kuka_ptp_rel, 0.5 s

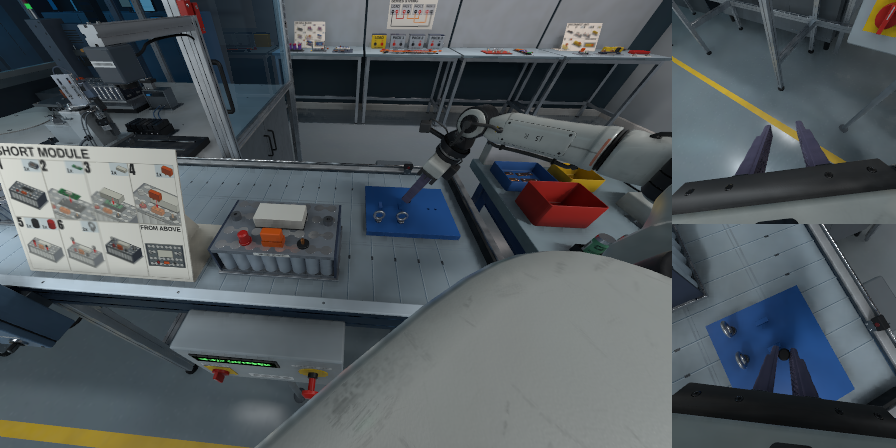R joints 101 93 -106 93 -85 64 -16, 442 -547 910, 35 9 -93, 25 -97 0, 21. L joints -38 55 -36 101 125 31 -70, 234 359 585, 64 0 -77, 0 -100 0, 44. Torso joints 359. Base. Head -36 45. Camera 136 -48 1330, 57 -42 -71, -59 -81 0

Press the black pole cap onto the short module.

R: PTP_REL {A1 0.57, A2 -3.45, A3 7.61, A4 21.15, A5 -8.75, A6 8.08, A7 31.58}
R: GRIP(14.9)
L: PTP_REL {A1 0.01, A2 0.01, A3 -0.02, A4 0.02, A5 0.05, A6 0.03, A7 -0.05}
